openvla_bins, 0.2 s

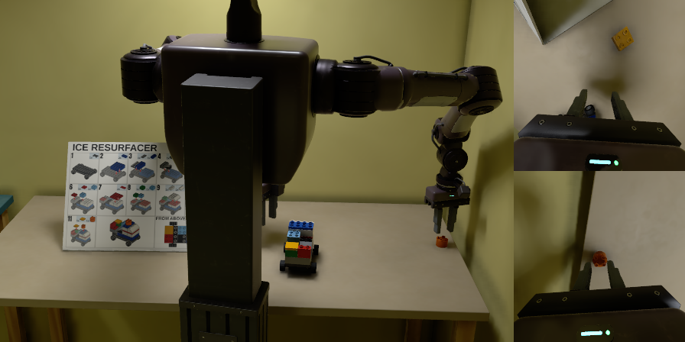R 515 156 1799, 0 93 36, -97 9 -23, 29. L 28 128 1805, 0 93 36, 55 -30 78, 45. Base. Camera 852, 0 -93 -36

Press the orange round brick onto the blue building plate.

127 136 131 128 128 128 68 128 128 128 128 128 128 104 128 128 128
